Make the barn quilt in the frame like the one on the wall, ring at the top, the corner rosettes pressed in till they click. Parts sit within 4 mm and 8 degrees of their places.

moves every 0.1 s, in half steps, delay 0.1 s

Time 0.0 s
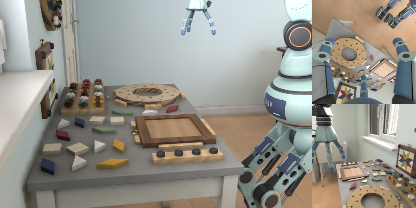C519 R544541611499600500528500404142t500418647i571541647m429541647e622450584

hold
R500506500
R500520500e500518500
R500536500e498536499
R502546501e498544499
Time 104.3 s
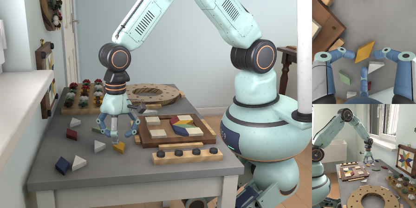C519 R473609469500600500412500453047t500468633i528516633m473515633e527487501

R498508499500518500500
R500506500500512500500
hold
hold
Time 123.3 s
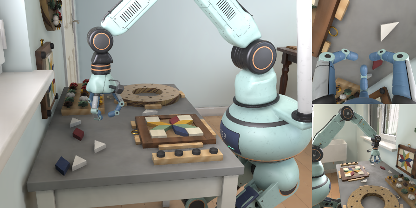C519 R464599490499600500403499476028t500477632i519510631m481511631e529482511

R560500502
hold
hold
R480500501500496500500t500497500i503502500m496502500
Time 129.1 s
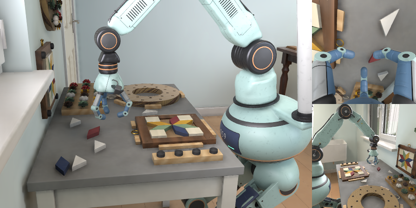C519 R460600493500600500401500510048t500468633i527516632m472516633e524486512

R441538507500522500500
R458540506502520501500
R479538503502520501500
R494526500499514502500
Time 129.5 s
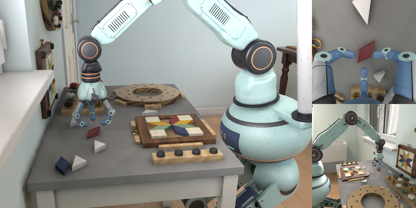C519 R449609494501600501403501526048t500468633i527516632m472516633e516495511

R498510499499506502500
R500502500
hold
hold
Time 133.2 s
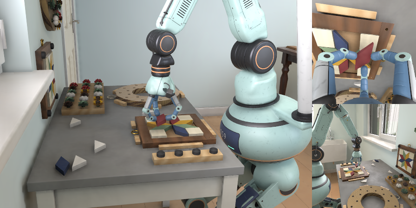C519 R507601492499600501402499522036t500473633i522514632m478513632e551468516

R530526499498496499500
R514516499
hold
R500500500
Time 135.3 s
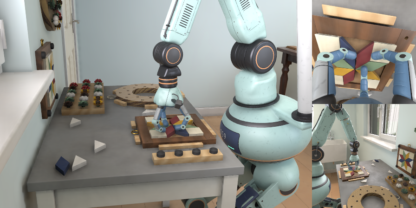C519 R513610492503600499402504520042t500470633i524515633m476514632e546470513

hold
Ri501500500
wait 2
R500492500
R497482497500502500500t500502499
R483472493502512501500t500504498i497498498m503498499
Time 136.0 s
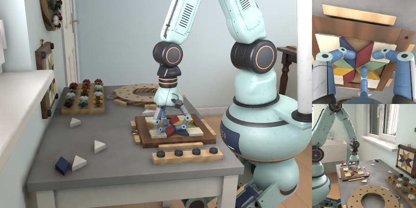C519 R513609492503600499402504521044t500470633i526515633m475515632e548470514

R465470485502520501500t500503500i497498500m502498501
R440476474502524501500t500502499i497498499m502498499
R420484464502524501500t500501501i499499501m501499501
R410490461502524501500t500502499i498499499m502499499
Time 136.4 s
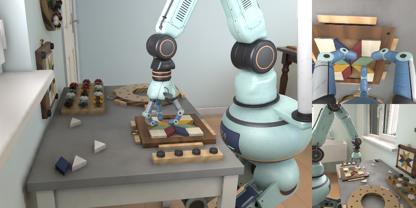C519 R503603488502600499406503535037t500473632i523513632m477513632e545471512

R407494458502526501500t500499501i500500501m500500501
R408498459502526501500t500500501
R407502461500524503500t500499501
R408508462500524503500
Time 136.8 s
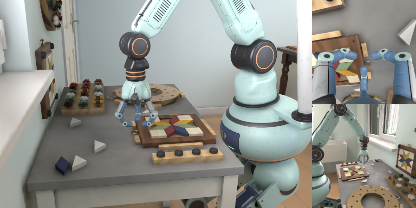C519 R482602479502600500415502552037t500473633i523513633m477513633e534479507

R410512461500526503500
R420522464500524503500
R433530470500524503500
R455536482500524503500
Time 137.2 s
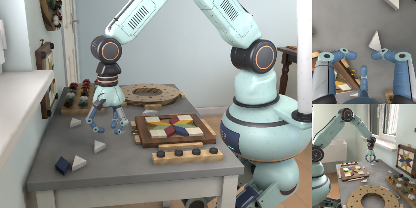C519 R465604471501600500425501566037t500473633i523513633m477513633e525488502

R477534490500522503500
R491520498500514503500
R498506499
hold
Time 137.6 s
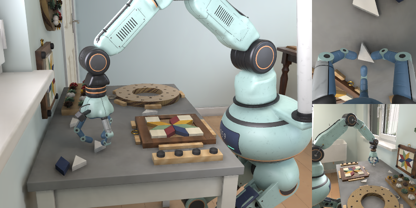C519 R459611469500600501436500577037t500473633i523513633m477513633e520495500

hold
R500506500
R502512501
R502514501
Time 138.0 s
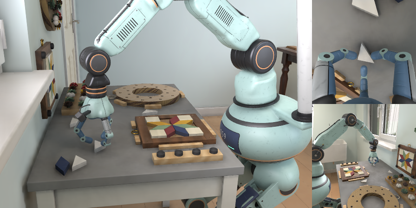C519 R459612468500600501436500577037t500473633i523513633m477513633e520496499

R500514500
hold
hold
Rt500506500i494497500m505497500
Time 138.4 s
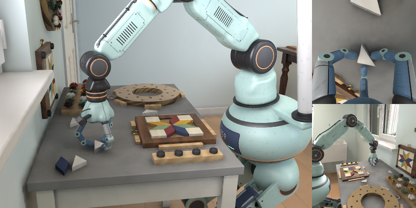C519 R459614469500600501436500577037t500473633i523513633m477513633e519497499

Rt500502499i498499499m502499499
Rt500503499i496498498m504498498
Rt500504500i495497500m505498500
Rt500503500i496498500m504498500
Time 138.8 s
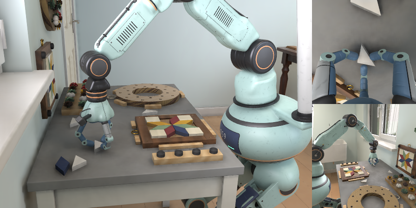C519 R459614469500600500436500576030t500477632i520511632m480511632e519497499

Rt500503500i497498501m503498501
Rt500499500i499500500m500499500
Rt500501499i497498498m503498498
Rt500502498m504498497
Ri496497498
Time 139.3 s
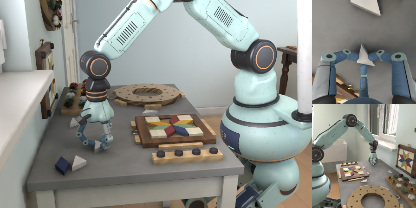C519 R459614469500600500436499576025t500479633i517510632m482510633e519496499

Rt500503499
Ri496498498m504498498
hold
hold
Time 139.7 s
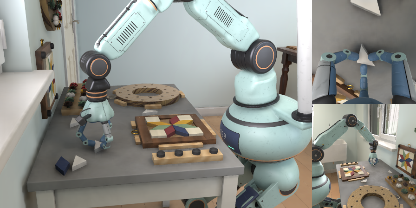C519 R459614469500600500436500576025t500479633i517510632m482510633e519496499

R500492500
R500482500
R506466502
R513456509
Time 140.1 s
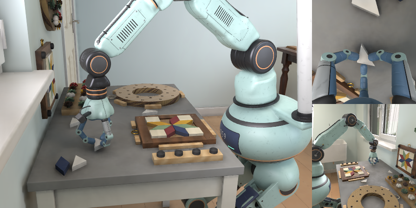C519 R459610469500600500436499576025t500479633i517510632m482510633e521494500

R531452525
R549454541
R564464551498500499500
R570480556
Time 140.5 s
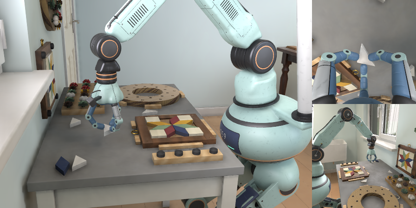C519 R469600477499600500436500576025t500479633i517510632m482510633e530483506

R572490558
R573496559
R575502557
R573508556
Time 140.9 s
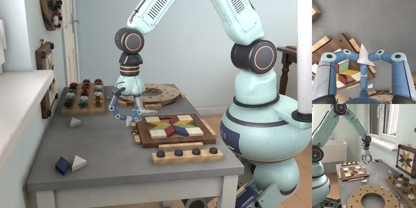C519 R485599490500600499436500576025t500479633i517510632m482510633e541473513

R564514551
R555518546
R539524531
R521526516
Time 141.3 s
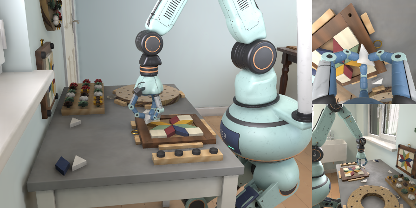C519 R497603499500600499436500576025t500479633i517510632m482510633e546470516

R508516507
R502504501
hold
hold
R499508502500500503500
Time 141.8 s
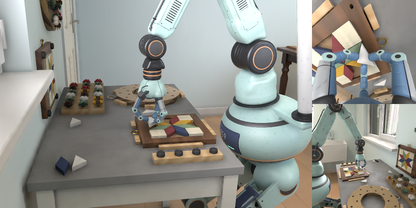C519 R499605500500600500436500576025t500479633i517510632m482510633e545471516

R497514503499498507500
R497514503499498507500
R499512502
R502510501
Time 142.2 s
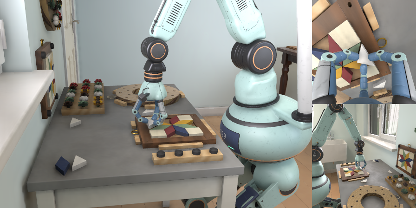C519 R498608501496600499435498576025t500479633i517510632m482510633e543472516

R504506501
R503506500
R501506498
R500504500
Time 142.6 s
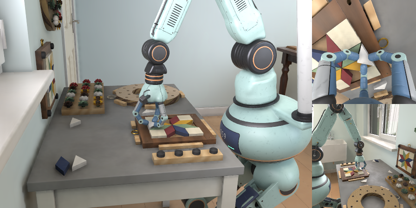C519 R499610501496600499435498576025t500479633i517510632m482510633e542472515

Ri497499499m503499499
Rt500501500i499499500m501499500
Rt500499500i501500500m499501500
Rt500497500i502501500m498501500
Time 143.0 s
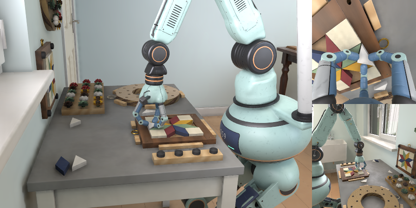C519 R499610501496600499435498576025t500479633i517510633m482510633e542472515

hold
hold
hold
hold
R500492500
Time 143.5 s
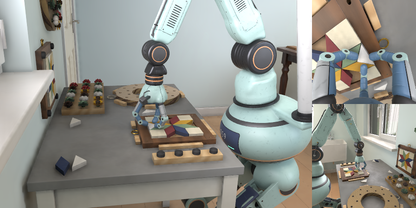C519 R498610501496600499435498576029t500476633i519511633m481511633e542472515

R497482497500502500500t500496500i504502500m496502500
R486472485503508500500t500497500
R472466468506514500500m497502500
R452472445507516501500i502501500
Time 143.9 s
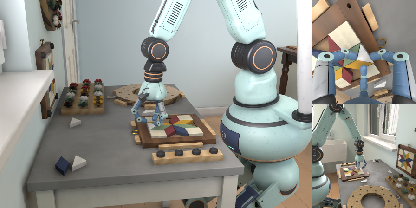C519 R497606499496600500437498578034t500474633i521512633m478512633e544471516

R437484429507518501500
R430492422506518500500
R427496420504518501500
R428498418506518502500
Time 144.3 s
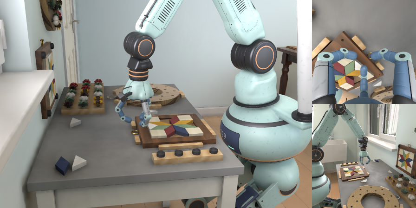C519 R483602483497600506449493586037t500473633i523513633m477513633e536478507

R428500418506518502500
R428502418506516502500
R428502421505516504500
R429504420505518504500
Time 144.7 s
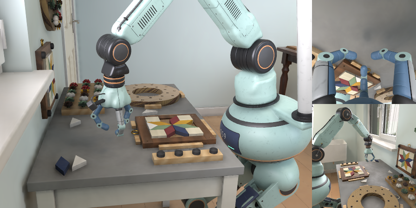C519 R469602468497599511460489591037t500473633i523513633m477513633e529487499

R429506420505518504500
R433514425505516504500
R440522435505516504500
R457528455506516505500
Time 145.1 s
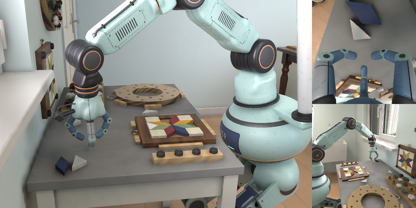C519 R453604449497599516474484595037t500473633i523513633m477513633e517510484

R476530473506516505500
R489518488
R495506496
hold
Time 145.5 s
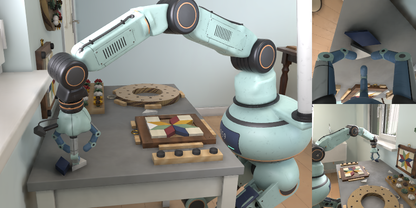C519 R448609444497598520483480596037t500473633i523513633m477513633e515518481

R500500500
R501500498
R511506494
R518512489
R514516491
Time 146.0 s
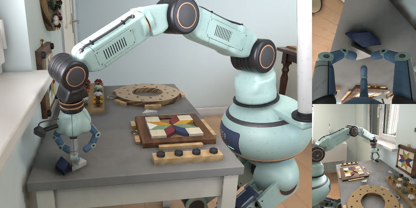C519 R449610443497598520483480596037t500473633i523513633m477513633e516517480

R503518497
R500514500
R499506502
R496502510
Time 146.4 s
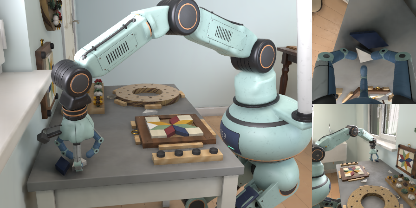C519 R450613442497598520483480596037t500473633i523513633m477513633e516519480

R494502522
R492500527
R490498526
R492500525
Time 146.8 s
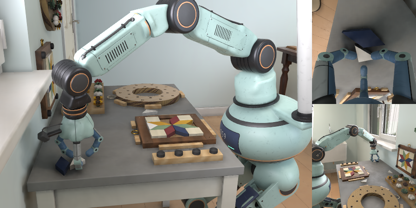C519 R449613446496598520483480596037t500473633i523513633m477513633e515517482

R492500525
R492500527
R492500525
R495500514
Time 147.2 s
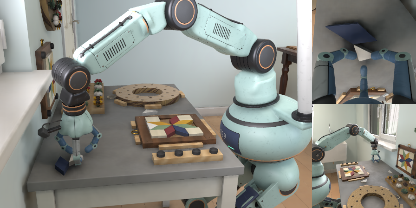C519 R447613452496598519483480596037t500473633i523513633m477513633e514515485

hold
hold
hold
R500492500
R500482500
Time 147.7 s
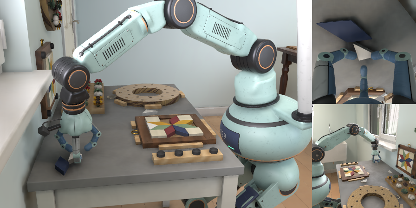C519 R447613453497598520483480596037t500473633i523513633m477513633e514514485

R500478500494488498500
R498480499490476496500
R495484496487472497500
R491488492487472497500
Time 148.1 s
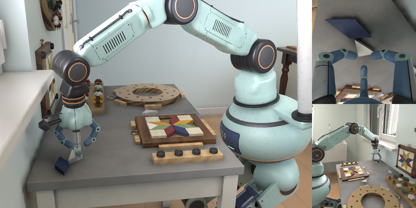C519 R446609453496599514471485595037t500473633i523513633m477513633e515510488

R491500492487470497500
R494514495487470497500
R497516500487470499500
R499512502487472499500
